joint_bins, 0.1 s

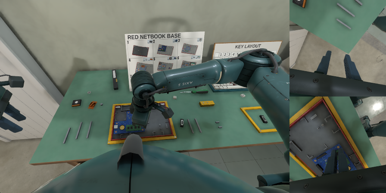R joints 85 21 -96 116 -98 85 25, 335 -22 885, 0 0 -100, -94 34 0, 5. L joints 99 90 -93 125 -87 95 -37, 324 385 971, 0 1 -100, -95 -32 0, 34. Torso joints 375. Base. Head -5 48. Camera 108 -6 1302, 67 -6 -74, -9 -100 0

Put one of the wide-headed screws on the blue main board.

125 127 125 126 124 126 128 13 128 128 128 128 128 128 128 78 128 128 128 128 128 128
